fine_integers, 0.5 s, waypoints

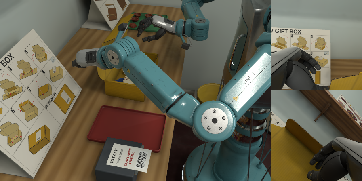R 485 -40 200, 75 -2 -66, 66 -6 75, 14, tips 14 31 124, 23 60 127, 4 60 125. L 605 205 215, 17 -69 -71, -97 -24 0, 43, tips 15 -17 125, 21 -75 125, 4 -76 125. Base. Camera 311 893 700, 16 -76 -64, -98 -21 0
48517,-4029,19989,17723,16563,7828,1424,1419,3084,12395,2266,5968,12729,422,6050,12527,60479,20455,21493,19902,-15652,8268,4291,1532,-1741,12455,2145,-7492,12533,413,-7573,12545,0,0,0

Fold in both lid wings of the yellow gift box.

47832,-14153,20679,21414,18896,7829,3324,1536,2352,12450,2083,7059,12503,427,6980,12532,60176,19981,21258,20344,-15213,8465,3105,1539,-2362,12408,2093,-7003,12482,416,-7000,12495,-11,-18,-1
